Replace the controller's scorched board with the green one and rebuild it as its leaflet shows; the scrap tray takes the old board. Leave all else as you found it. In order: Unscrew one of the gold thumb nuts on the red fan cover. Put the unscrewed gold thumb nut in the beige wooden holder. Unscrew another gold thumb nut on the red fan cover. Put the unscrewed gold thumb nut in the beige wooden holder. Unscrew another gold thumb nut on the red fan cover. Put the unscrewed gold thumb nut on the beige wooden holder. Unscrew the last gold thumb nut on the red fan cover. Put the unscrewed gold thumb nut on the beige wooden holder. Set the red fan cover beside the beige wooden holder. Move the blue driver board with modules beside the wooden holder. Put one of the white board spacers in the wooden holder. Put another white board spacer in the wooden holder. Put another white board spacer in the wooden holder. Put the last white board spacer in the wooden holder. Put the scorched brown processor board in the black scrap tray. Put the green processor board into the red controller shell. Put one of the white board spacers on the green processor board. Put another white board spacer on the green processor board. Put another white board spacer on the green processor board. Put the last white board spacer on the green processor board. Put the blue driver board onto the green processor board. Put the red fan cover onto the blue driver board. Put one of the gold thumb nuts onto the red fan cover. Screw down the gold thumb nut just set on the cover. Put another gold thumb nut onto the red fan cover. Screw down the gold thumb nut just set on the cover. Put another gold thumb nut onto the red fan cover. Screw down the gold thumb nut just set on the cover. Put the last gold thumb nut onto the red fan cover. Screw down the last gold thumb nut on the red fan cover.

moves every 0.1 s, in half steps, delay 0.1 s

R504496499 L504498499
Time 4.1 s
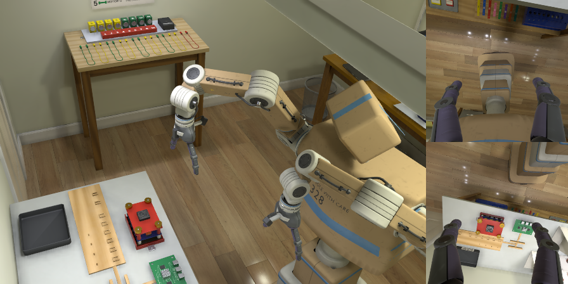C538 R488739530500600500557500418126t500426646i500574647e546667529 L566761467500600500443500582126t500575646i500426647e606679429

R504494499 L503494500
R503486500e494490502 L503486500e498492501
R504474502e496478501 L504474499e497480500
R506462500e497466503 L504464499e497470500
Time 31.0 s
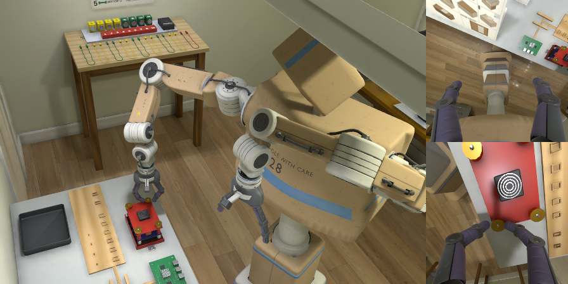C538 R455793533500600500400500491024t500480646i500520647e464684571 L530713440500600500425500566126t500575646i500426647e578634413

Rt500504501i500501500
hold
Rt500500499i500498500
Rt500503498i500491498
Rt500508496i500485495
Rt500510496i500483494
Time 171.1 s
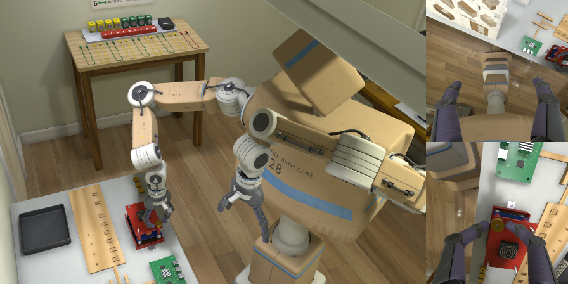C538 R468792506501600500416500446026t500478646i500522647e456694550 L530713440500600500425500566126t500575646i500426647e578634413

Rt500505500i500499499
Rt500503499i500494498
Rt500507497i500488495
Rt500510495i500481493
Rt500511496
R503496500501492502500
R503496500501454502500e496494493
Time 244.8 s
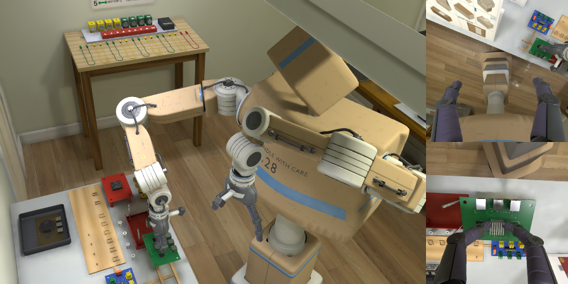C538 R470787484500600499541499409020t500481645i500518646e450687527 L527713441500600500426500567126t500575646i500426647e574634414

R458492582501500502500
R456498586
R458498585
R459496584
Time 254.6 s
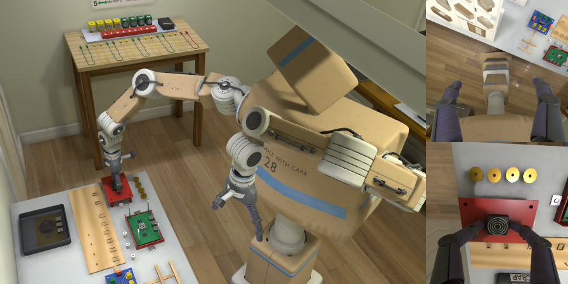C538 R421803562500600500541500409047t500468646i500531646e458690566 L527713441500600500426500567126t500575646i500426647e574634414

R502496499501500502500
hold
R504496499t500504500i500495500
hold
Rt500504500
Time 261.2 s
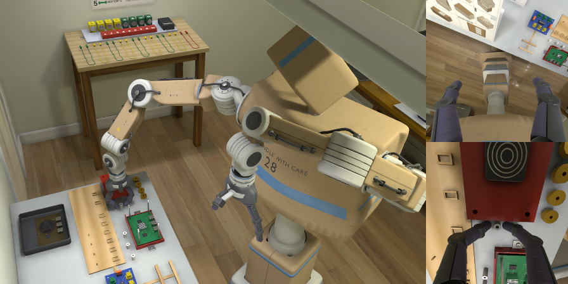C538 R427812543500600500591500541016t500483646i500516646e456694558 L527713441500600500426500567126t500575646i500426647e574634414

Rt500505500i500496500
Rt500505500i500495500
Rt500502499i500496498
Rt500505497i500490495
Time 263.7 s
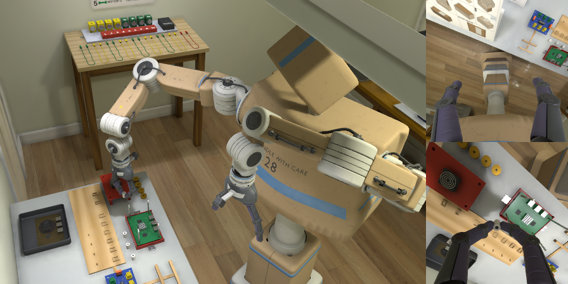C538 R435786531500600500576500434007t500488645i500511646e458683567 L527713441500600500426500567126t500575646i500426647e574634414

R522500473502574499500
R514498482499544498500
hold
R504496502500502500500
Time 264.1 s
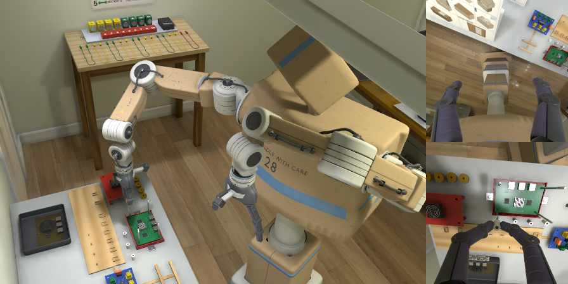C538 R438786526500600500541500409007t500488645i500511646e457684565 L527713441500600500426500567126t500575646i500426647e574634414

hold
hold
R502498499
R503502500
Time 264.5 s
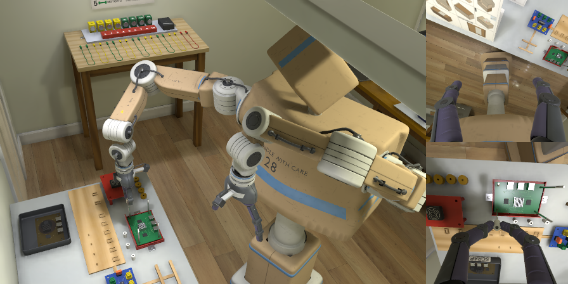C538 R438786526501600500541500409007t500488645i500511646e457684565 L527713441500600500426500567126t500575646i500426647e574634414

R504504502498500501500
R504506499
R504506499
R503506500
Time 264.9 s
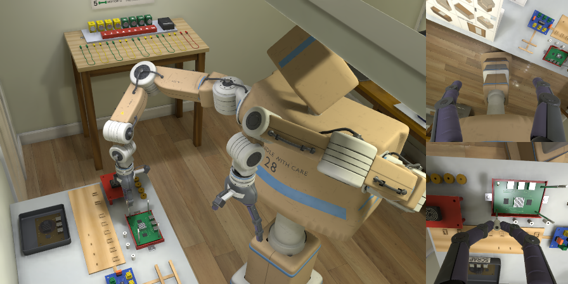C538 R439788526500600500541500409007t500488645i500511646e457684565 L527713441500600500426500567126t500575646i500426647e574634414

R503508500
R503508500
R503506500
R503506500
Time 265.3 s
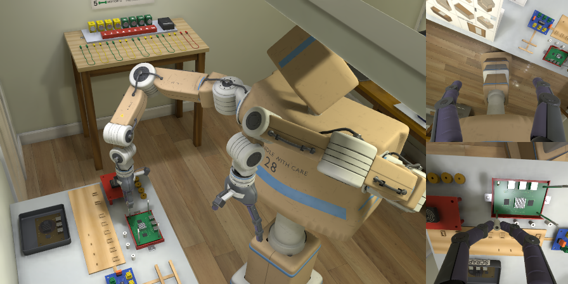C538 R438791526500600500541500409007t500488645i500511646e456685564 L527713441500600500426500567126t500575646i500426647e574634414

R503506500
R503506500
R503506500
R503506500
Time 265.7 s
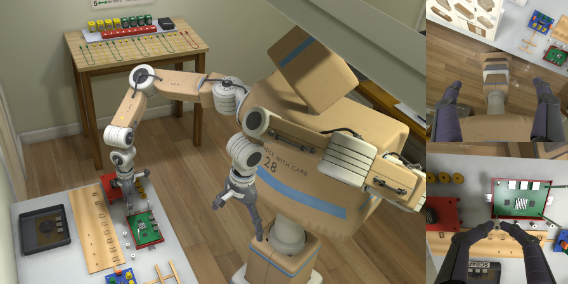C538 R438793526500600500541500409007t500488645i500511646e456686563 L527713441500600500426500567126t500575646i500426647e574634414

R503506500
hold
hold
hold
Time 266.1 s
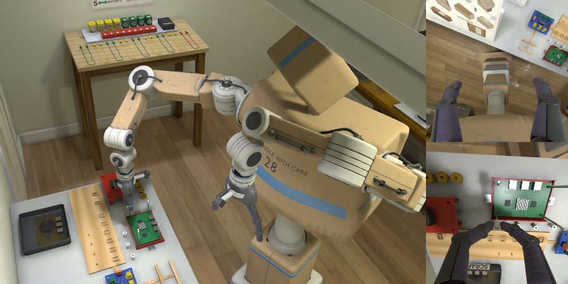C538 R438794526500600500541500409007t500488645i500511646e456687562 L527713441500600500426500567126t500575646i500426647e574634414

R503508500
R503520500
R503524500t500510496i500487495
R504524499
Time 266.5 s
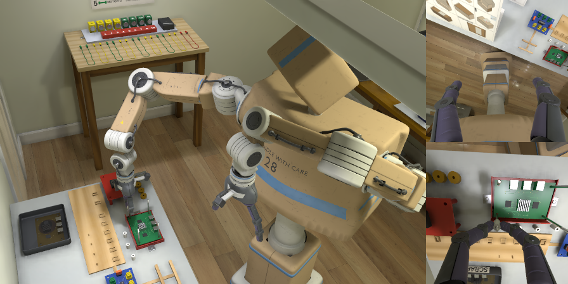C538 R438798526500600500541500409007t500488645i500511646e455689561 L527713441500600500426500567126t500575646i500426647e574634414

R503524500
R503524500
R503524500
R503522500
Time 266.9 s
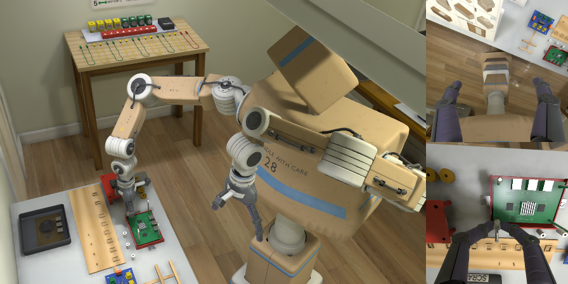C538 R438804526500600500541500409007t500488645i500512646e455692558 L527713441500600500426500567126t500575646i500426647e574634414

R504518499e495508483
R503512500
R503504500
hold
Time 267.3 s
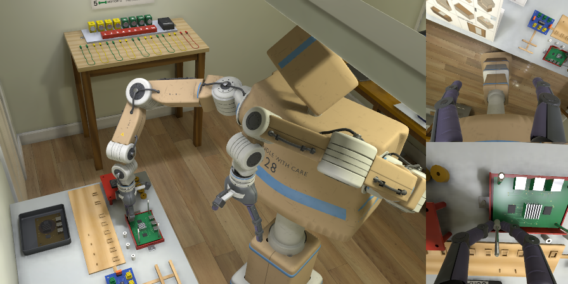C538 R439808526500600500541500409007t500488645i500512646e454693556 L527713441500600500426500567126t500575646i500426647e574634414

hold
Rt500505498i500493498
Rt500499500i500499500
Rt500498500i500502500
Rt500496500i500504500
Rt500494500i500507500
Rt500494500
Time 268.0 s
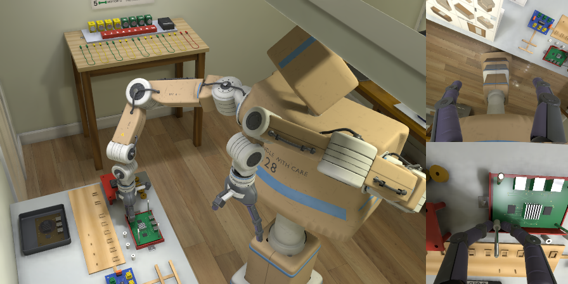C538 R439808526500600500541500409015t500484646i500516646e455693556 L527713441500600500426500567126t500575646i500426647e574634414

hold
hold
R503484500
R503464500
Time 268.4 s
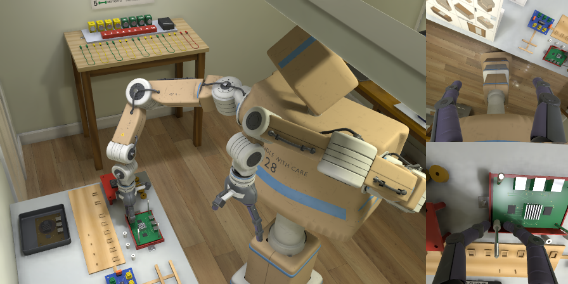C538 R439807526500600500541500409023t500480646i500520646e455693556 L527713441500600500426500567126t500575646i500426647e574634414

R503442500
R503426500
R503422497
R501424492
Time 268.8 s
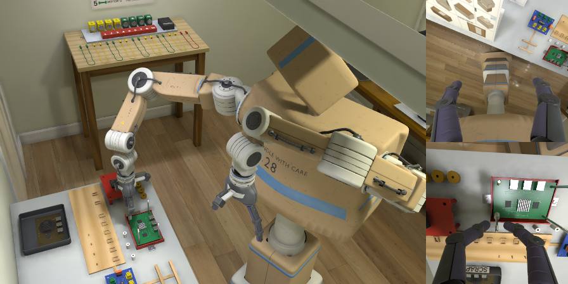C538 R439793526500600499541499409023t500480646i500520646e456686563 L527713441500600500426500567126t500575646i500426647e574634414

R499442474
R496466447
R495490430
R495504430
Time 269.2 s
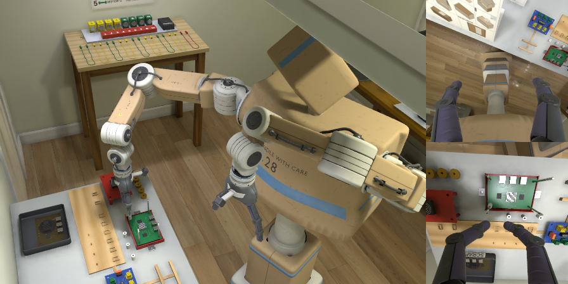C538 R437785516500600499541499409023t500480646i500520646e454685557 L527713441500600500426500567126t500575646i500426647e574634414

R496522447
R500548473
R503564492e496528459
R503562497e499530466
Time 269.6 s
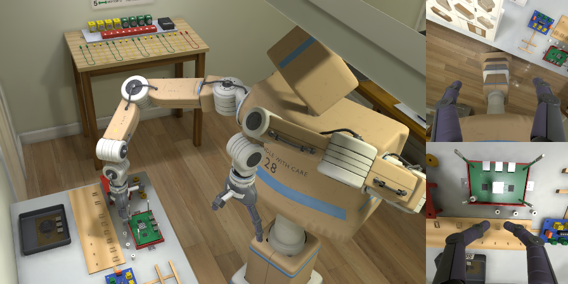C538 R436796508501600500541500409023t500480646i500520646e452690547 L527713441500600500426500567126t500575646i500426647e574634414

R503544500
R503518500
hold
R504496502
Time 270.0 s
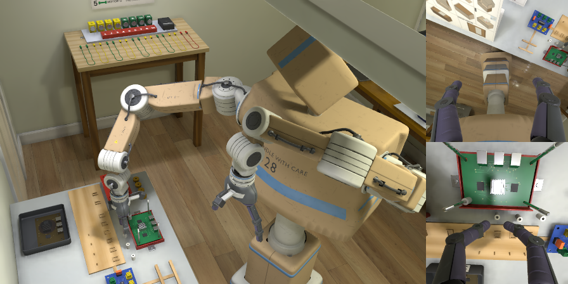C538 R436802508500600500541500409023t500480646i500520646e452693544 L527713441500600500426500567126t500575646i500426647e574634414

hold
hold
R503514500501500502500
R504532502
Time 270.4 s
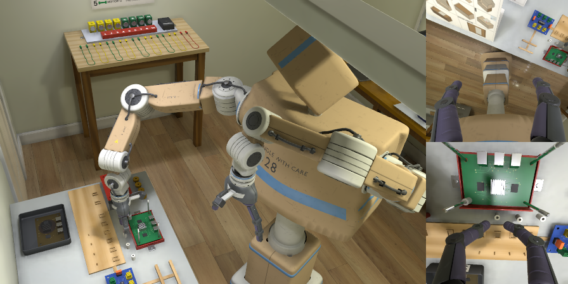C538 R436803508500600500541500409023t500480646i500520646e452694544 L527713441500600500426500567126t500575646i500426647e574634414

R506534500
R504524502
R504520502
R503516500
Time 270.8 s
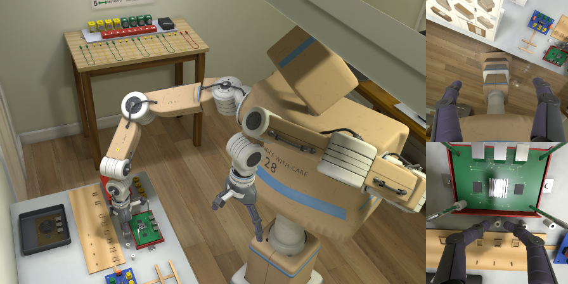C538 R436810508500600500541500409023t500480646i500520646e453698541 L527713441500600500426500567126t500575646i500426647e574634414

R504508499
hold
R503496500
hold
Rt500504500i500496500
hold
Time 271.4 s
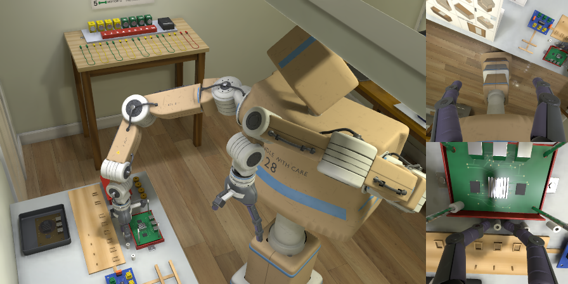C538 R437812508500600500541500409023t500480646i500520646e453699540 L527713441500600500426500567126t500575646i500426647e574634414

Ri500496500
Rt500504500i500495500
Rt500504500
Ri500495500
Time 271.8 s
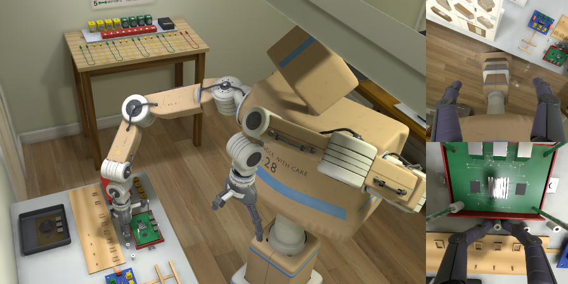C538 R437812508500600500541500409013t500485646i500514646e453699540 L527713441500600500426500567126t500575646i500426647e574634414

Rt500504500i500495500
Rt500501500i500497499
Rt500505498i500492496
Rt500509496i500486493
